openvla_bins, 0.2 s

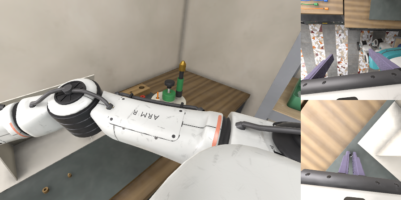R -451 302 388, -17 78 60, 27 -55 79, 11. L -337 255 -132, 0 82 57, 62 -45 64, 128. Base. Head -51 35. Camera 504, 0 -82 -57

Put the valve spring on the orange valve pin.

128 121 123 128 128 128 18 128 128 128 128 128 128 255 128 128 128 128 128
